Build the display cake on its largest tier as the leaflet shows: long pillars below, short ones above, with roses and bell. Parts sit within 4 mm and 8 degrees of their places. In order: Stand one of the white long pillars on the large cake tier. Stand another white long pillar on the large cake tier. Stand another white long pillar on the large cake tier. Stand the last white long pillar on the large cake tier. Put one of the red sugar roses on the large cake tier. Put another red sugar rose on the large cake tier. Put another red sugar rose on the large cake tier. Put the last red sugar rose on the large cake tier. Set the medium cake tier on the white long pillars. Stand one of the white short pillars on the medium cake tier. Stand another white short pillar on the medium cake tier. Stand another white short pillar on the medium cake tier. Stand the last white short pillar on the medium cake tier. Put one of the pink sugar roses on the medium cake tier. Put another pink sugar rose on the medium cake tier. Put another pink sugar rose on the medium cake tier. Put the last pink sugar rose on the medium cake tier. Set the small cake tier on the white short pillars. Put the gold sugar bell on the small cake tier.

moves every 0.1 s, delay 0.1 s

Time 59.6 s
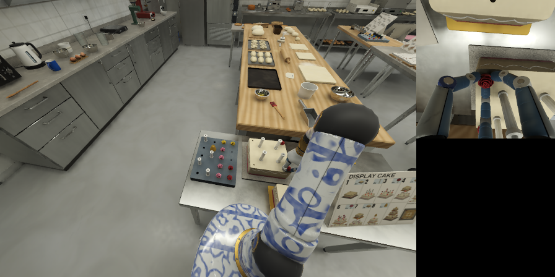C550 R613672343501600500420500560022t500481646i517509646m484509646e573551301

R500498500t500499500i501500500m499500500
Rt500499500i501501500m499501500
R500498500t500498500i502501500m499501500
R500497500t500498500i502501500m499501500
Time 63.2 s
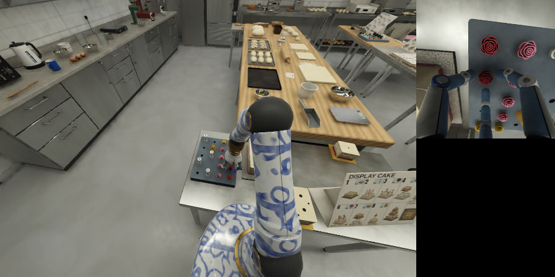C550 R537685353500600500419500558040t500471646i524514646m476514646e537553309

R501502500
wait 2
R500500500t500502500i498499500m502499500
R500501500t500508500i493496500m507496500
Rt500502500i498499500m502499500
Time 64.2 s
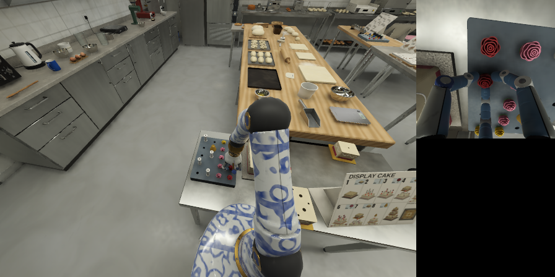C550 R538686353500600500419500558026t500478646i518510646m482510646e537554310

R501482501t500508496i488492493m512493493
R507473507500498500500t500515492i480488487m521488487
R514468514500497500500t500516492i480488487m520489487
R522467524500495500500i480489488m520489488
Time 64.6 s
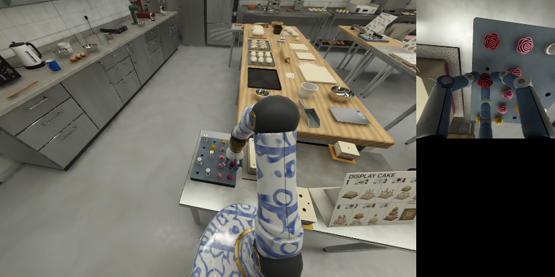C550 R540677355500600500418500557022t500479645i516509645m484509645e538550306

R528469531499492500500i481489489
R531470535499490500500
R532472535500489500500
R532472535501489500500
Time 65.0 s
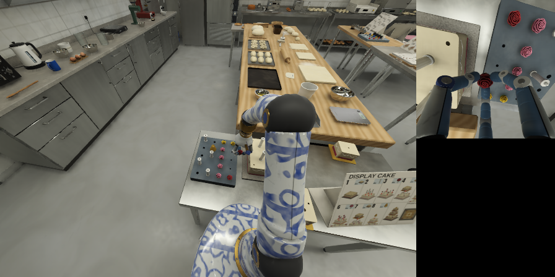C550 R552664368500600499412500547022t500480645i516509644m484509644e544548305

R532472535501489500500
R533473536500489500500
R533477536500489500500
R531487534501491500500
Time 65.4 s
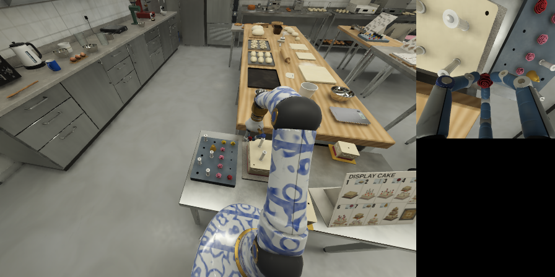C550 R566652383500600499405500531022t500480645i516509644m484509644e552553310

R526499530501493499500
R518517521500495499500e507525520
R511532513e504523517
R505533506501499500500e502516511
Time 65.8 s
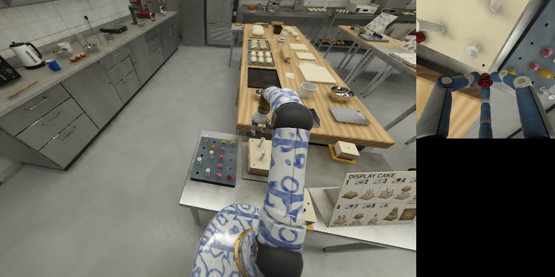C550 R576657394500600499402500522022t500480645i516509644m484509644e559566320

R501523501
R499512499
hold
hold
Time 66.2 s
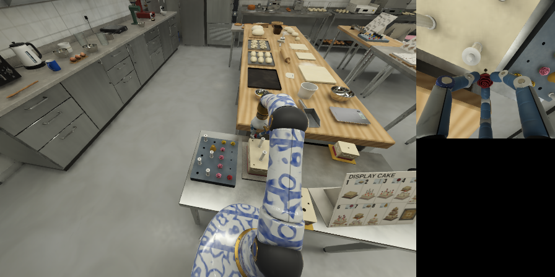C550 R577663394500600500402500522022t500480645i516509644m484509644e559568321

hold
R499505500500500497500
R498511501500500495500
R498512501
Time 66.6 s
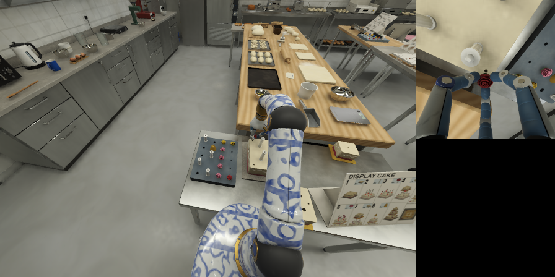C550 R576665394503600500402503522022t500480645i516509644m484509644e558568322

R500510500
R501509500
R500510500
R500510500
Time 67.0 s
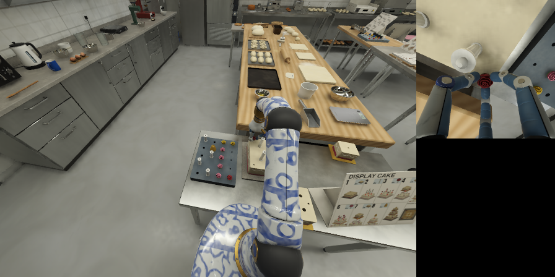C550 R576669395504600500402504522022t500480645i516509644m484509644e557570323

R500508500
R500504500
hold
hold
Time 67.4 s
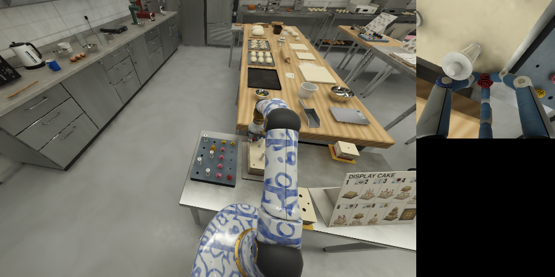C550 R576672395504600500402504522024t500478645i517509645m483509645e557572324

Rt500508496i490494495m510495495
R500500500t500499500i499500500m501500500
R500499500i501500500m499500500
Rt500499500i501501500m499501500
R500499500t500499500i501501500m499501500
R500497500t500498500i502501500m498501500
R500490500t500497500i503502500m497501500
R500481500t500498500m497501500
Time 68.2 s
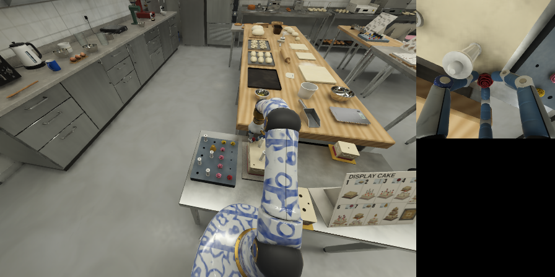C550 R576671395504600500402504522029t500476645i519510645m481511645e557571323

R500466499t500498501i503502501m496502501
R499455498t500498501i503502501m496503501
R497456494t500498501i503502501
R493464490m498502501
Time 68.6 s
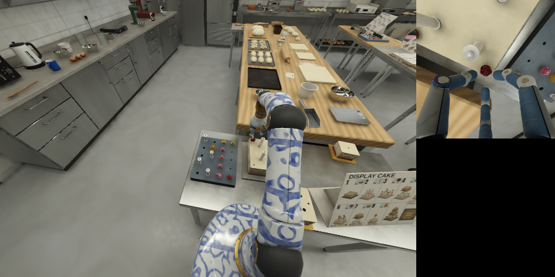C550 R576658394505600500402504522035t500474646i522512646m478512646e556565320

R485484480i502501501
R477503469t500499500
R472516462500500501500
R471522459
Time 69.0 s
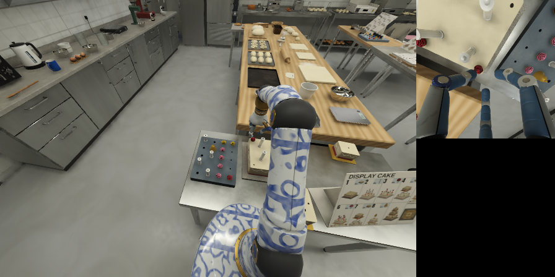C550 R568651384504600501402504522040t500472646i524514647m476514647e552553310

R471524458499500502500
R471524458
R471524458
R471524458499500501500
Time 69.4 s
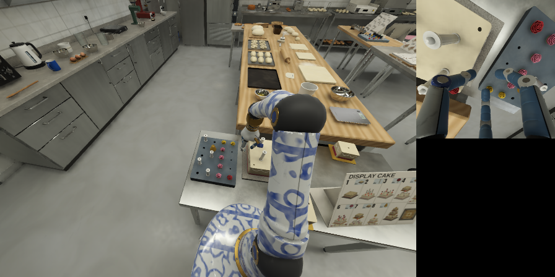C550 R555662366503600501402502522040t500472646i525514647m476514647e547546302

R471524459e486493491
R471524459499500502500e486495493
R472523460
R474522463
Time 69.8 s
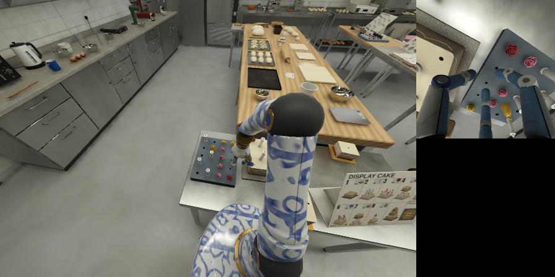C550 R542672349501600500402501522040t500472646i525514647m476514647e541544299

R480517472
R487511481
R494505490
hold
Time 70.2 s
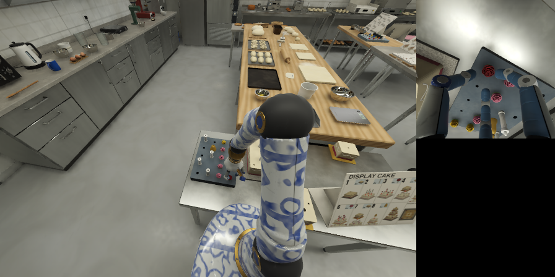C550 R535679338501600500402501522040t500472646i525514647m476514647e538544299

hold
hold
R499508500
R499515500
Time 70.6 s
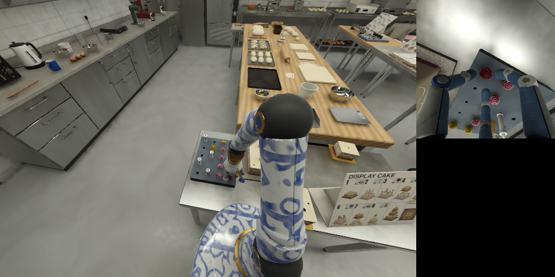C550 R535679338500600500402500522040t500472646i525514647m476514647e538544299

R499516501
R500512500
R500507499
R500502500
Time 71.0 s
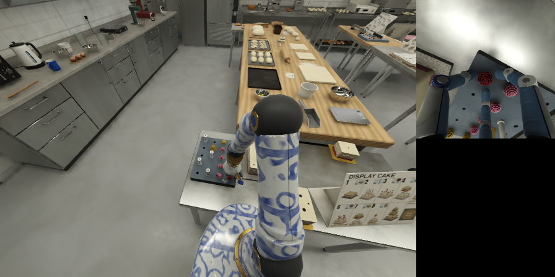C550 R534685338500600499402501522040t500472646i525514647m476514647e537548304

hold
hold
R500500500t500505500i495498500m505497500
R500501500t500510500m509495500
Rt500505500i495497500m504497500
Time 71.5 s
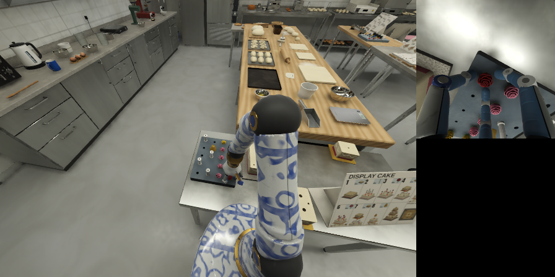C550 R534686338500600500402500522036t500474646i523513647m478513647e537548304

R500501500t500505500i495497500m505497500
R500500500t500499500i495497500
R500498500t500506498i493496497m508496497
R500492500t500511495i488493493m514492493
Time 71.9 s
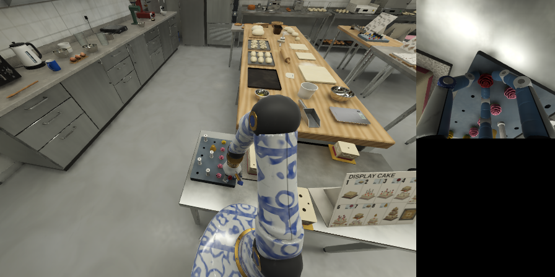C550 R534686338500600500402500522026t500478647i518511647m482510647e537549305

R501485500t500515493i483491490m518490489
R507476502i483491490
R514469505t500514494m517489490
R525467509t500515493i482490489m518489489
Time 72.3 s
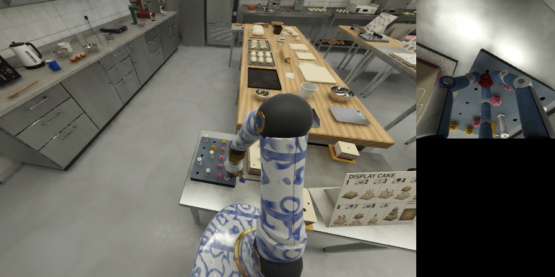C550 R536678338500600500402500522023t500481646i517510646m484510646e539545300

R534468513t500517492i480489488m520487488
R539470515500501500500t500518491i478488487m521486486
R539471516
R539471516
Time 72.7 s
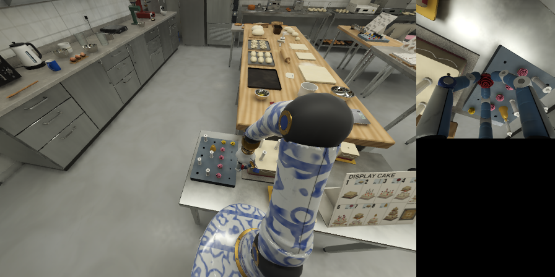C550 R551665344500600500403500523022t500481646i517509646m484510646e546540292

R538473515
R534479512500501500500
R526489510
R516507507
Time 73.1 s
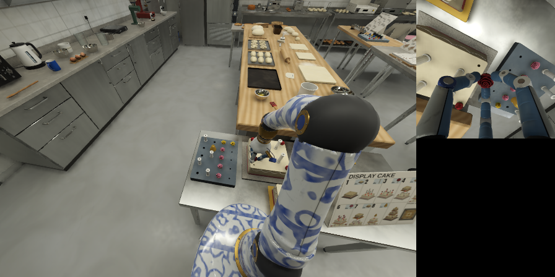C550 R567654350500600500403500523022t500481646i517509646m484509646e552538289

R507523503
R502525501
R500519500
R499510500
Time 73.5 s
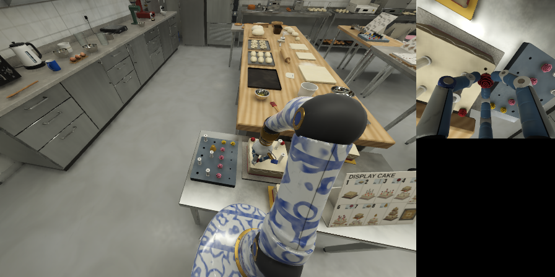C550 R569663351500600500403500524022t500481646i517509646m484509646e554542295

hold
hold
hold
R500504500500500498500
R500507500500500497500e493503506
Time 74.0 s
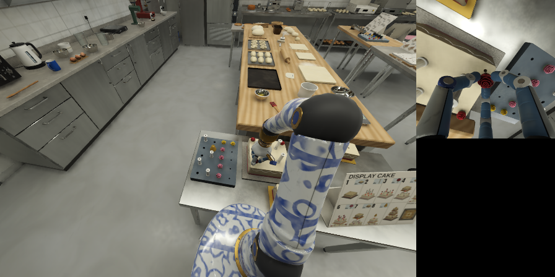C550 R569664351500600500403500524022t500481646i517509646m484509646e554543296

R500508500e494504506
R500508500
R500510500
R500511500
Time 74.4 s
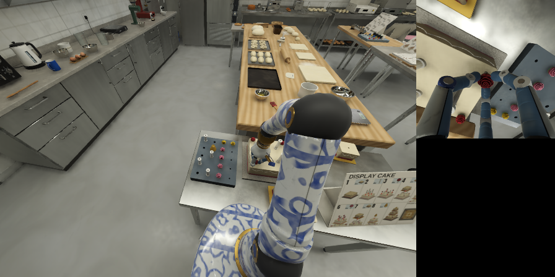C550 R569668351503600500403502524022t500481646i517509646m484509646e553544299

R500510500
R500507500
R500504500
hold
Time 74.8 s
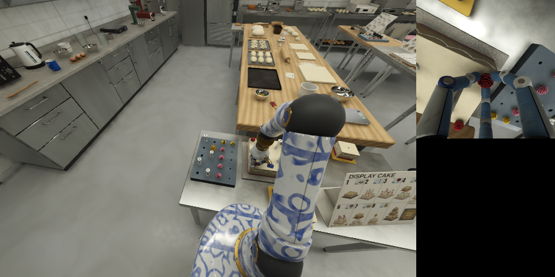C550 R569671351503600500403502524022t500481646i517509646m484509646e553545301

Rm520485487
hold
Rt500514493i483491491m515489491
Rt500505498i494497497m506496497
R500500500t500499500i501500500m500501500
R500499500t500499500i501501500m499501500
Rt500498500i501501500m499501500
R500499500t500498500i501501500m498501500
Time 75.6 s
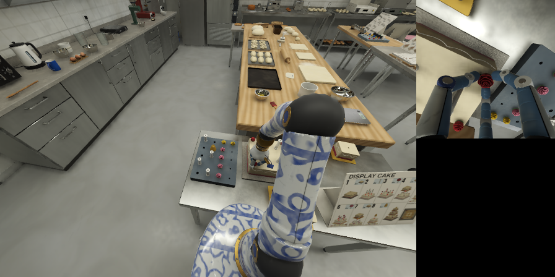C550 R569671351503600500403502524027t500479646i519511646m482511646e553545301

R500497500t500494500i505503500m494503500
R500490500t500489500i510506500m489506500
R500481499t500484500i514508500m485508500
R500467499t500482500i516509500m484509500
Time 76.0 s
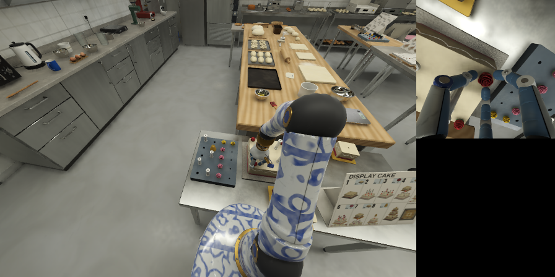C550 R569668351503600500403502524043t500470646i526514646m475515646e553543298

R501455499t500482500i516510500m483509500
R504450495t500482500i517510500m483510500
R509453488t500482500i517510500m483510500
R518469476499499500500t500482500i517510500m483510500
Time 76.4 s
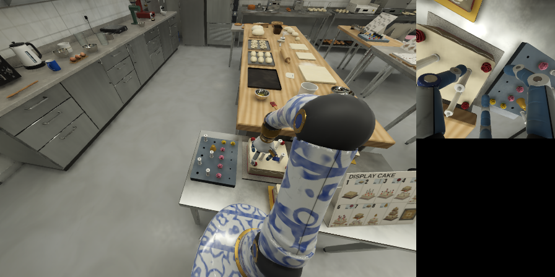C550 R570650349503600501403502524088t500447647i545526647m455526647e551536284

R525486466499499501500t500484500i516510500m484509500
R530501460499499501500t500482500i516509500m484509500
R532511456499498501500t500486501i513508500m486508500
R531519457
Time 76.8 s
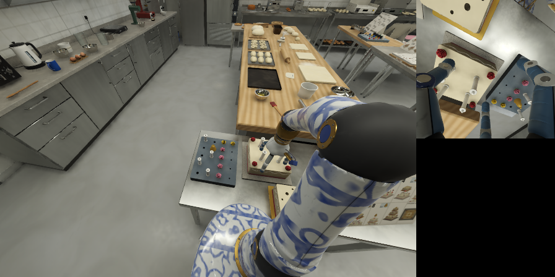C550 R579645337502600501403502522128t500428647i563536647m438536647e552533276

R531523458499499500500t500495500
R530525459500498500500t500498499
R529525460500498500500
R528525461499499500500
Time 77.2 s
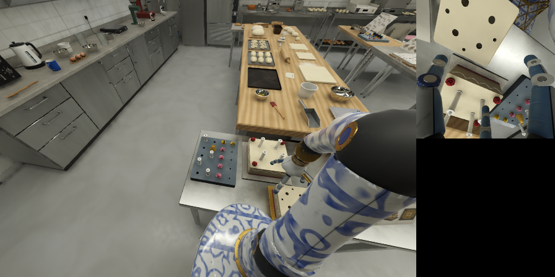C550 R592654318501600501402500520142t500418647i571541647m428541647e557533272

R526523464499499500500
R520518473
R513511482
R506505492
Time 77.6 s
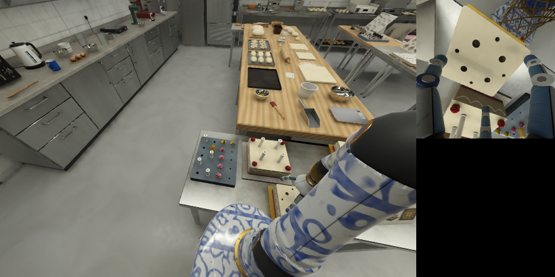C550 R603664302500600500402500518142t500418646i571541647m429541647e565535274

R502502498
hold
R500500500500500500500
hold
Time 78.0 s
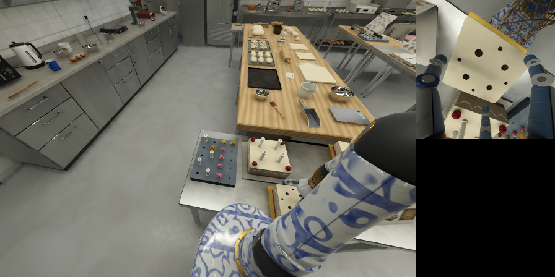C550 R604665301500600500402500518142t500418646i571541647m429541647e566535275

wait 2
Rt500495498i504502498m496502498
Rt500486492i513507492m488507492
Rt500478485i520511486m481511486
Rt500479483i521512484m480512484
Rt500486488
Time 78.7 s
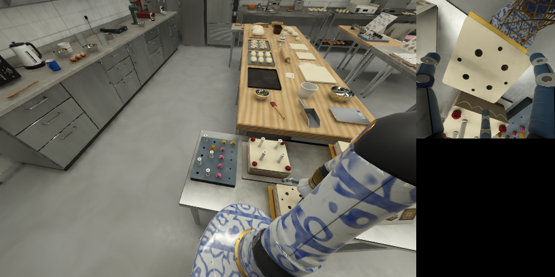C550 R604665301500600500402500518142t500401636i585549638m415549638e566535275

hold
hold
hold
R500506498m499500499
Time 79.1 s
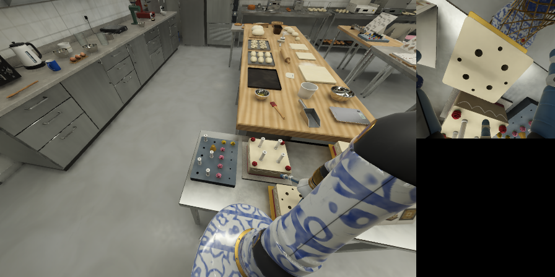C550 R604665301500600500402500518142t500391627i595555629m405555629e566535275

R500513497
R500520498
R500522499
R500517500
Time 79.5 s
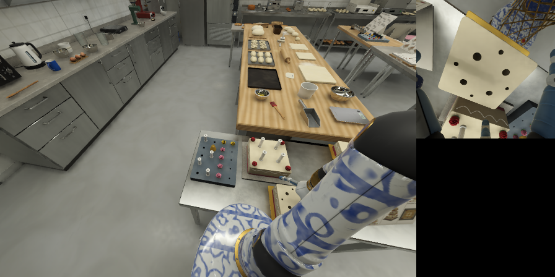C550 R604671300500600500402500518142t500391627i595555629m405555629e569537278

R500510500
R499504500
hold
R500500500
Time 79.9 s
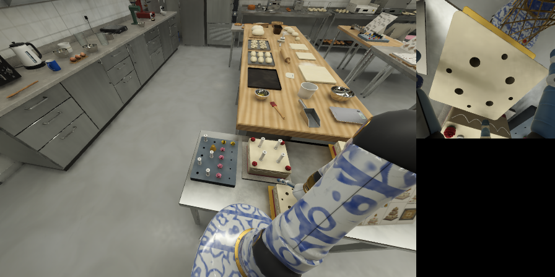C550 R604676300500600500402500518142t500391627i595555629m405555629e573540281

hold
Rt500503502i497498502m503498502
R500500500t500508507i492495505m508495506
R500501500t500512510i489494508m511494509
Rt500512509i490494507m511494508
R500501500t500513510i490494508m509495507
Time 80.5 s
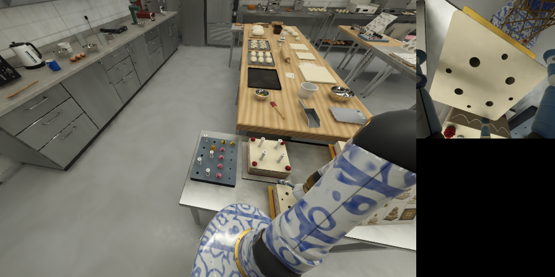C550 R604676300500600500402500518142t500400635i587550635m413550636e573540281

R500501500t500512508i491495507m503498502
Rt500511507i499500501
R501502500t500510504
R500503500t500503501i487493507m513493507
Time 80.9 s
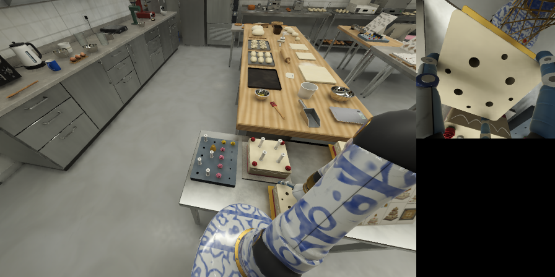C550 R604676300500600500402500518142t500412643i584548638m415548637e573540281

Rt500515504i467481513m531483512
R499503500t500529506i450471512m548473512
R500502500t500534507i446471511m552473511
Ri447473510m551475510
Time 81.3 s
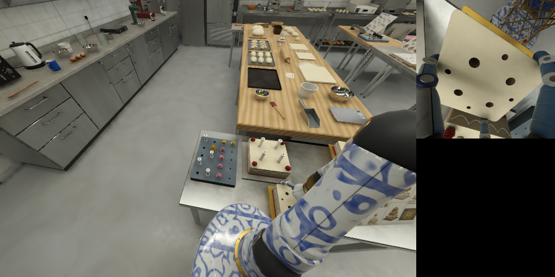C550 R604676300500600500402500518142t500416644i581544639m418544639e574540281

R500501500i448474510m551476510
Rt500532506i448475510
R500500500m551477510
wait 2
R500499500
R500498500
R500496500
R499491500i447475510m552477510
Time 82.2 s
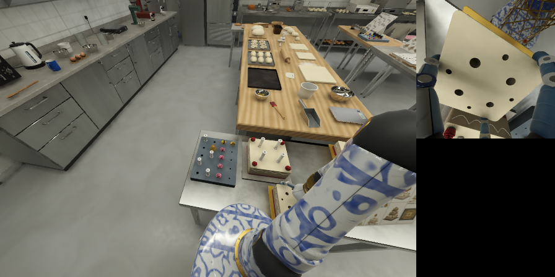C550 R604676300500600500402500518142t500417644i581544639m419544639e573540281

R499486500
R500476502
R500466504
R499458510
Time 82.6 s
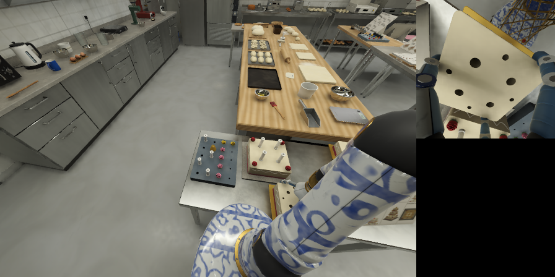C550 R604668300500600500402500518142t500417644i581544639m419545639e566536275

R498453516i447476510m552478510
R497452522
R496452527
R495457532
